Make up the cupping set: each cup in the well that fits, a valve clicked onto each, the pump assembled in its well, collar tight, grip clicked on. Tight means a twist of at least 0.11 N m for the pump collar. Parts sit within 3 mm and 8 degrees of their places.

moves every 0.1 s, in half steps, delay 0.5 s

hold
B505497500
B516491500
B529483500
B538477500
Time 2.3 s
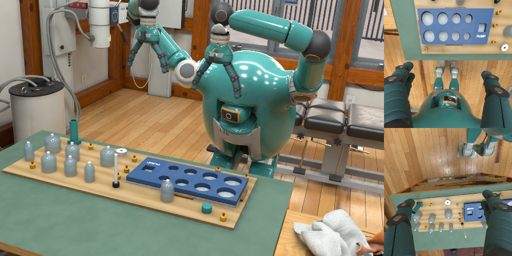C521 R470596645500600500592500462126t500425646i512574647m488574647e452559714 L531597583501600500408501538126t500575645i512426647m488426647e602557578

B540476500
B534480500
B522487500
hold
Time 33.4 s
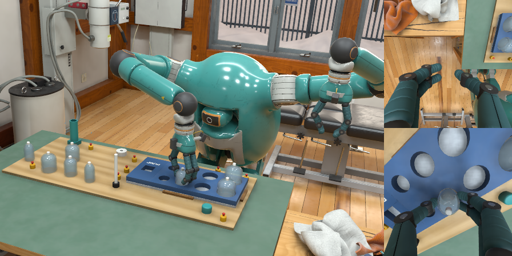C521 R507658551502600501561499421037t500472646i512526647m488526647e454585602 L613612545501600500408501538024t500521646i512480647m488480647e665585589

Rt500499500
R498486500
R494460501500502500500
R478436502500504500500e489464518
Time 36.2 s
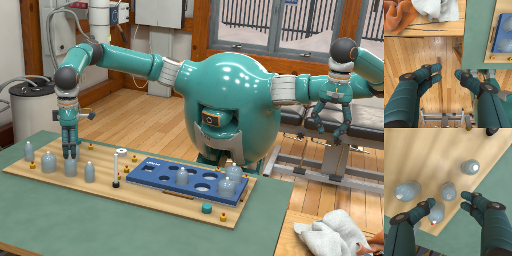C521 R417648565501600500526500403049t500467645i512532647m488532647e418585639 L613612545501600500408501538024t500521646i512480647m488480647e665585589

R502500500
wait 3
R500512500
R500528500500500498500
R500542500
R500546500e498512498
R500538500e500506498
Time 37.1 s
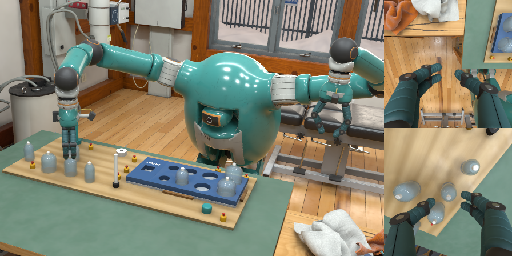C521 R417648565501600500526500403049t500467645i512532647m488532647e418585639 L613612545501600500408501538024t500521646i512480647m488480647e665585589

R500526500
hold
hold
R500500500
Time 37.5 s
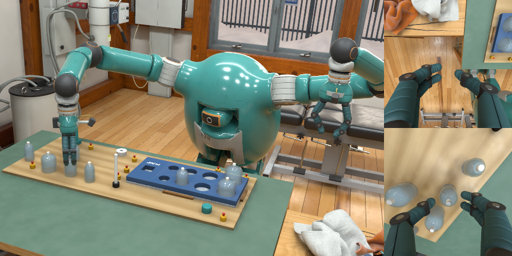C521 R417655565502600500526500403049t500467645i512532647m488532647e417588639 L613612545501600500408501538024t500521646i512480647m488480647e665585589

hold
hold
hold
hold
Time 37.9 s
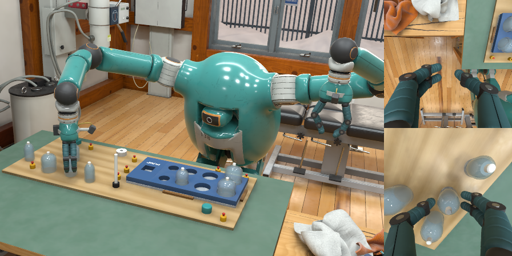C521 R417660565502600500526499403049t500467645i512532647m488532647e417589638 L613612545501600500408501538024t500521646i512480647m488480647e665585589

R498498500
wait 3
Rt500508500i500492500m500492500
Rt500502500i500499500m500499500
Rt500506499i500495499m500495499
Rt500505500i500495500m500495500
Ri500495500m500495500
Rt500499500i500496500m500500501
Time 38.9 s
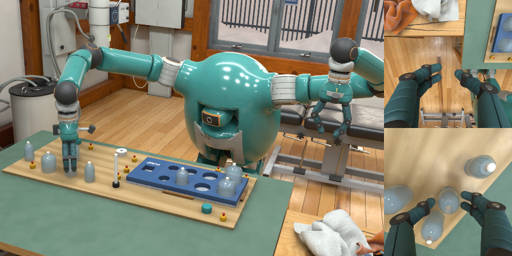C521 R417660565502600500526499403049t500467645i512532647m488532647e417589638 L613612545501600500408501538024t500521646i512480647m488480647e665585589

Rt500503499i500498499m500498499
Rt500509497i500495498m500494498
Rt500514496i500492498m500490497
Rt500511497i500493498m500493498
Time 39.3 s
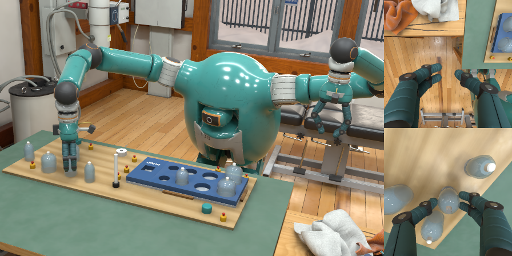C521 R417660565502600500526499403038t500473645i512527646m488527646e417589638 L613612545501600500408501538024t500521646i512480647m488480647e665585589

R502486502t500511497i500492498m500492498
R506462501m500491498
R524440500i500491498
R553434502t500511497
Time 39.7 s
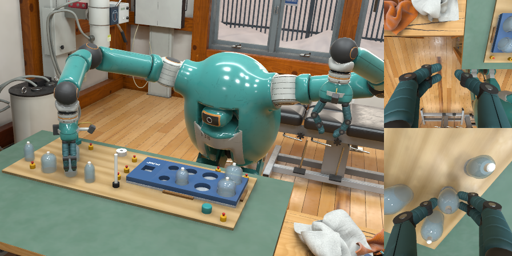C521 R417660565502600500526499403036t500473645i512526646m488526646e417589638 L613612545501600500408501538024t500521646i512480647m488480647e665585589

R578442504
R596458505t500512497e512472498
R606476505500500500500i500491498m500491498e515476490
R610488507e517480481
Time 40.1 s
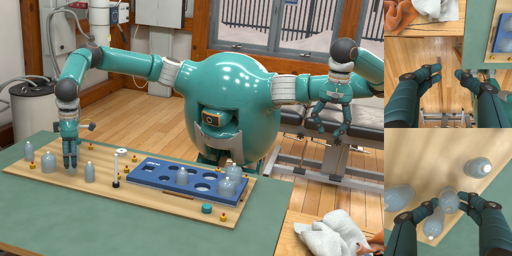C521 R418656565502600500526499403034t500475645i512526646m488526646e417588639 L613612545501600500408501538024t500521646i512480647m488480647e665585589

R610496507e520482474
R610502507500500498500e524484470
R608506505
R608508505
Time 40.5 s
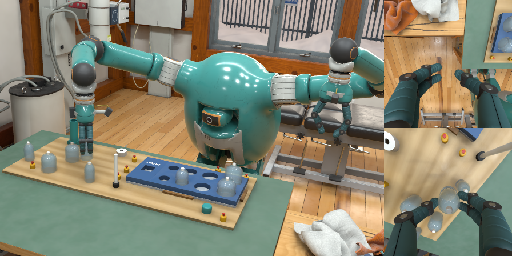C521 R436643566501600500526499403034t500475645i512525646m488525646e420581638 L613612545501600500408501538024t500521646i512480647m488480647e665585589

R610510507
R610510507e543488453
R608512507e551488449
R608514505e555492449
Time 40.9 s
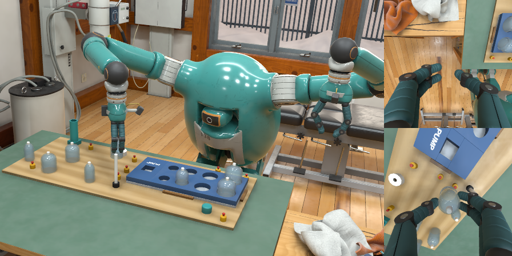C521 R460643567501600500526499403034t500475645i512526646m488526646e425577631 L613612545501600500408501538024t500521646i512480647m488480647e665585589

R608514505e558496448
R608516507498500498500e563498449
R590520506e558498458
R565520504
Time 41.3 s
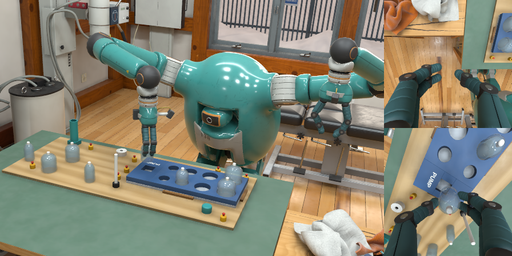C521 R484645568501600500526500403034t500475645i512526646m488526646e434575621 L613612545501600500408501538024t500521646i512480647m488480647e665585589

R537514502
hold
hold
R500500500
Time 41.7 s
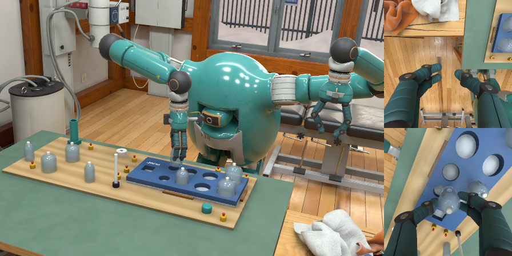C521 R507648570501600500526499403034t500475645i512526646m488526646e448574610 L613612545501600500408501538024t500521646i512480647m488480647e665585589

hold
R500504500502500500500
R496510503504500499500
R496518503
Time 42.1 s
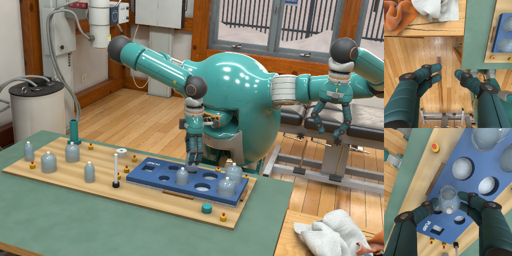C521 R514651570502600499525499403034t500475645i512526646m488526646e451575607 L613612545501600500408501538024t500521646i512480647m488480647e665585589

R498522500
R500524500
R500524500
R500518500
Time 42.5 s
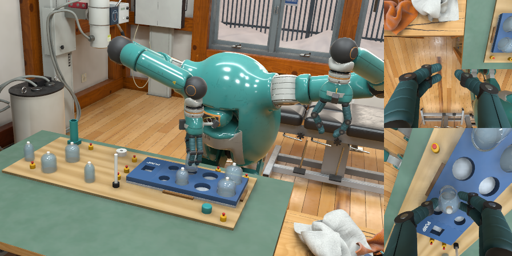C521 R514652570502600501525500403034t500475645i512526646m488526646e451576607 L613612545501600500408501538024t500521646i512480647m488480647e665585589

hold
hold
R500502500t500509497i500492498m500493498
Rt500503499i500497499m500498499
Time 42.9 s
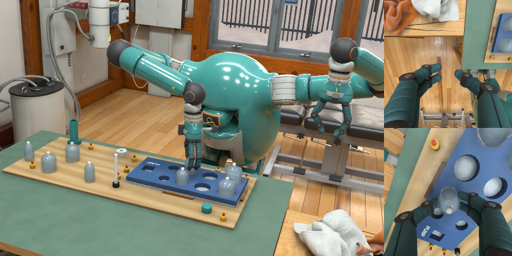C521 R514657570502600501525501403034t500475645i512526646m488526646e451578606 L613612545501600500408501538024t500521646i512480647m488480647e665585589

Rt500499500i500501500m500501500
Rt500498500i500502500m500502500
Rt500497500i500503500m500503500
Rt500496500i500504500m500504500
Rt500490500i500510500m500510500
Ri500508500m500508500
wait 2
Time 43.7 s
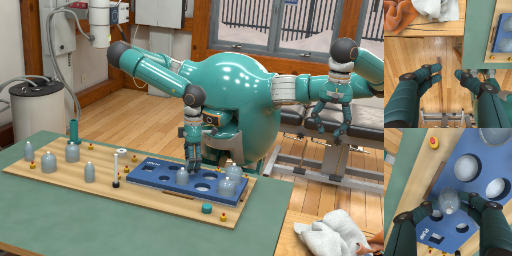C521 R514658570502600501525500403038t500473645i512527646m488527646e451579606 L613612545501600500408501538024t500521646i512480647m488480647e665585589

R500496500
R494478501
R482456503
R457446509
